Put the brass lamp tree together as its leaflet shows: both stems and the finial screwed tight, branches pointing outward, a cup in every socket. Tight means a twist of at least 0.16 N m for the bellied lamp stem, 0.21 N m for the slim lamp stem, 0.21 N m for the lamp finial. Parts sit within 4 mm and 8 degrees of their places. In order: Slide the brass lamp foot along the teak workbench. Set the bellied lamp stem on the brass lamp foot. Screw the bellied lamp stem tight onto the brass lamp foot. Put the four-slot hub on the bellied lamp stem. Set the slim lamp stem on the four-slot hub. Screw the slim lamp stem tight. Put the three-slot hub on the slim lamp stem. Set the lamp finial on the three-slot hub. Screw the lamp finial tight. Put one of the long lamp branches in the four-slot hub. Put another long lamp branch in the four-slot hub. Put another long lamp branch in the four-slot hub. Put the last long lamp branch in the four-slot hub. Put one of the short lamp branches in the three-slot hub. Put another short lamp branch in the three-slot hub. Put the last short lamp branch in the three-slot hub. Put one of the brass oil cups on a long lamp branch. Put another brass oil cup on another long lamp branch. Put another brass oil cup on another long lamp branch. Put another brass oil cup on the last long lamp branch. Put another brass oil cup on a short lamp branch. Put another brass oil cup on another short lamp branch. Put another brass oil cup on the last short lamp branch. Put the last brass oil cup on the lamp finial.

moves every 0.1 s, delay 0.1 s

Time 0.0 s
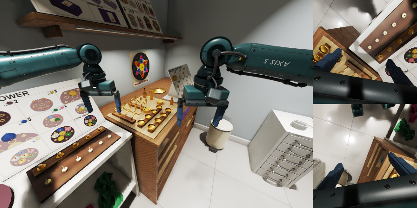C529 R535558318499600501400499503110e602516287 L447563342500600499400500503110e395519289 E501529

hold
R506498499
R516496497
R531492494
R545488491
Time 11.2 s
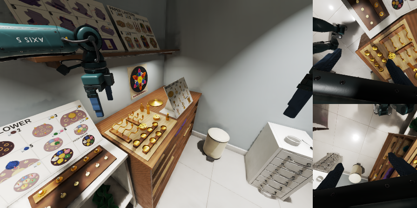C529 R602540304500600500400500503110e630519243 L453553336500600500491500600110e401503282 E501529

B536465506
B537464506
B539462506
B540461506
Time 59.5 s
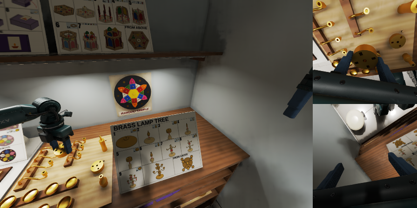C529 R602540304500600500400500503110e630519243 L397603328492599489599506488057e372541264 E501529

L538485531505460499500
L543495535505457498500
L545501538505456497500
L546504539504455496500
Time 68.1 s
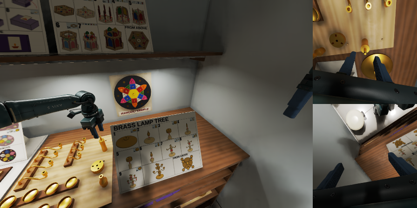C529 R602540304500600500400500503110e629519243 L422608354501600500506500600044e389538288 E501529

hold
hold
L501508501
L501517501
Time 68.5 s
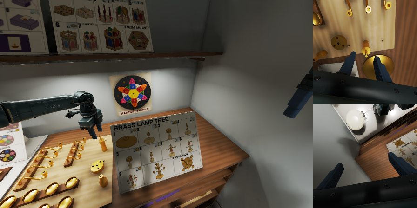C529 R602540304500600500400500503110e629519243 L421608353500600500507500600044e388538287 E501529

L502528502
L502534502
L502536502
L502532502
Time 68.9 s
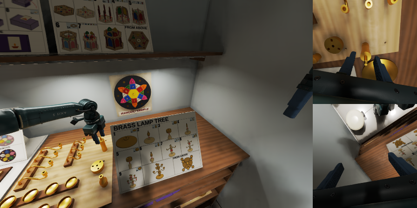C529 R602540304500600500400500503110e629519243 L422620354500600500507500600044e389543289 E501529

L501523502
L500515500
L500507500
hold
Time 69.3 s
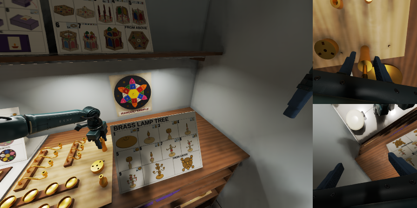C529 R602540304500600500400500503110e629519243 L422629354500600500507500600044e391547291 E501529

hold
hold
L500500500500500500460
L500500500500500500460
L500500500500500500460
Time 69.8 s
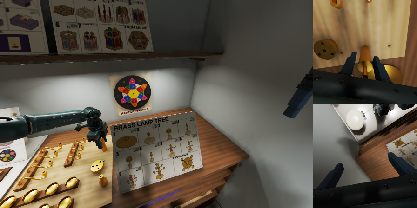C529 R602540304500600500400500503110e629519243 L422630354500600500507500600036e391547291 E501529

hold
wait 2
L500498500
L500494500
L501487501500499500500
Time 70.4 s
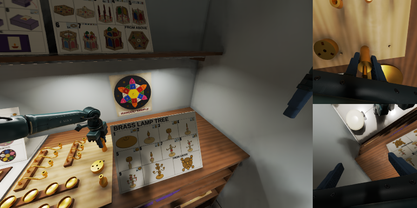C529 R602540304500600500400500503110e629519243 L422629354500600500507500600027e391547291 E501529

L504478503500497500500
L511470508500492500500
L520464515500486500500
L528459521500481500500e523482518
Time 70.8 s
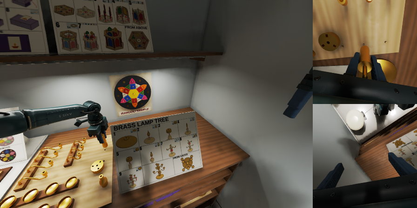C529 R602540304500600500400500503110e630519243 L425620357500600500499500600027e392545292 E501529

L534457524500477500500e530480521
L536454527501474500500
L537455527501474500500
L535459526501475500500
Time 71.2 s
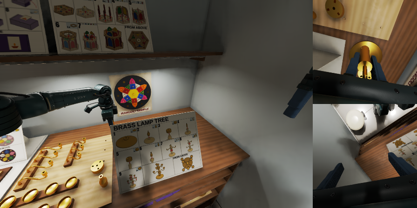C529 R602540304500600500400500503110e629519243 L439602367500600500465500594027e403537299 E501529

L533468524500476500500
L531482523500475500500
L530501522501474500500
L522510516501480500500
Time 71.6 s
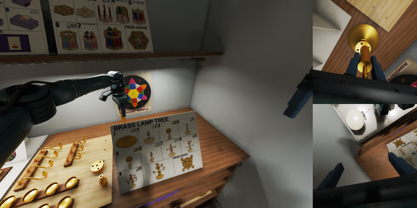C529 R602540304500600500400500503110e629519243 L453592377500600500434500575027e422533307 E501529

L511507508501490500500
L502501502
hold
hold
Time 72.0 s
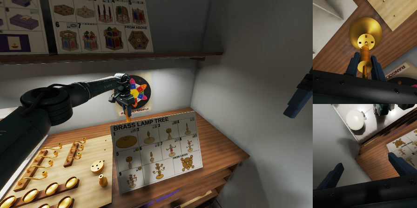C529 R602540304500600500400500503110e629519243 L458595380500600501424499565027e431536309 E501529

L498499498
L495500496
L493501494
L494503494
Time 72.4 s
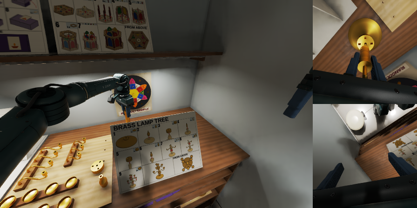C529 R602540304500600500400500503110e629519243 L456595379499600501425499566027e429536309 E501529

L496503495
L497503497499500499500
L499503498
L500504499500500500500
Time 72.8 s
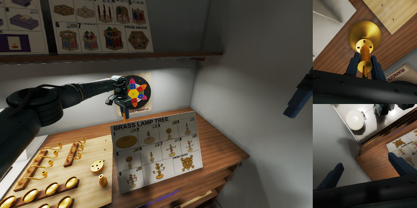C529 R602540304500600500400500503110e629519243 L454597377500600500424500566027e425536308 E501529

L500504500
L500504500
L500504500
L500505500
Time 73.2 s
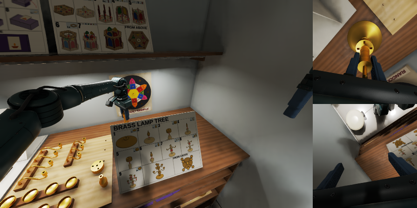C529 R602540304500600500400500503110e629519243 L455599377500600501425500566027e425537308 E501529

hold
hold
hold
L499500500500522500500
L499500500500545501500
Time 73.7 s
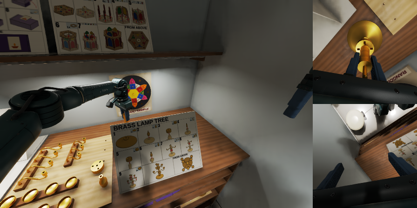C529 R602540304500600500400500503110e629519243 L455600377500600501425500566027e425537308 E501529

L499500500500556501500
L499500500501557501500
L499500501501557501500
L499500501501557501500
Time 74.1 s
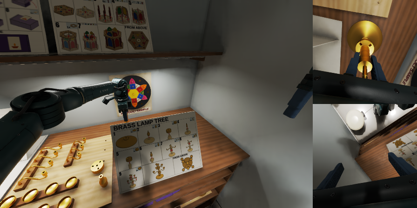C529 R602540304500600500400500503110e629519243 L455600377501600500487500599027e424539308 E501529

L499500501501557501500
L499500501501556500500
L500500501501557500500
L500500501501557500500
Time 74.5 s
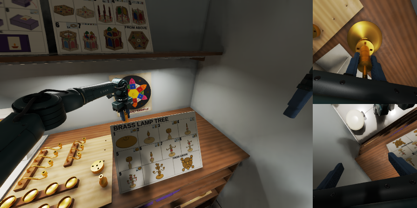C529 R602540304500600500400500503110e629519243 L455600377500600500563500578027e425540309 E501529

L500500501501557500500
L500500501501557500500
L500500500501558500500
L500500500501557500500
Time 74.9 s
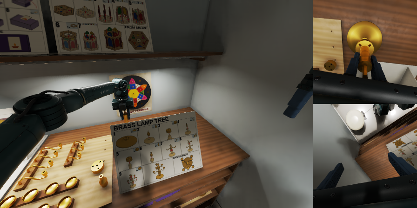C529 R602540304500600500400500503110e629519243 L455600377500600500600500507027e425541309 E501529

L500500500500557500500
L500500500500557501500
L500500500500557501500
L500500500500557501500e501498499
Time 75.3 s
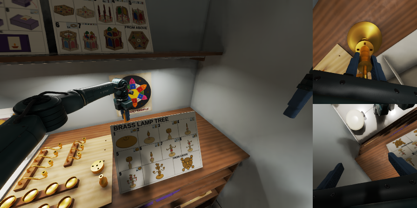C529 R602540304500600500400500503110e629519243 L455600377500600500573500432027e425541309 E501529

L500500500501557501500
L500500500501557501500
L500500500501557500500
L500500500501557500500
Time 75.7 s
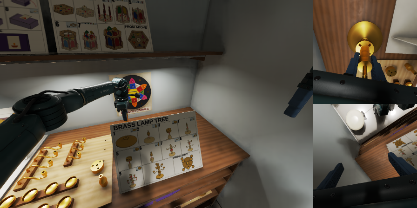C529 R602540304500600500400500503110e629519243 L455600377500600499489499401027e425541309 E501529

L500500500501556500500
L499500500501557500500
L499500500501557500500
L499500500501556500500
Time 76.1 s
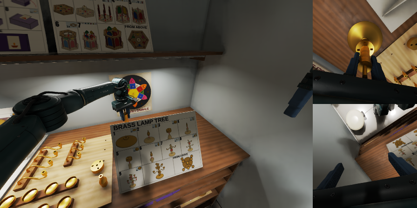C529 R602540304500600500400500503110e629519243 L455600377500600500426500433027e424541309 E501529

L499500500501556500500
L499500500501553500500
L499500500501534500500
L499500500500513500500
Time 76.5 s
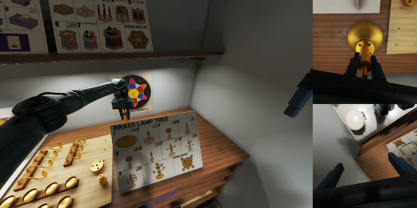C529 R602540304500600500400500503110e629519243 L455600377500600500401500512027e424542308 E501529

hold
L499500500500500500500
hold
L499501500500500500510
hold
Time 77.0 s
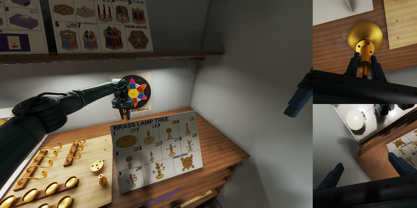C529 R602540304500600500400500503110e629519243 L455600377500600500402500518027e424542309 E501529

hold
hold
L501500500500496500500
L501500500500475500500
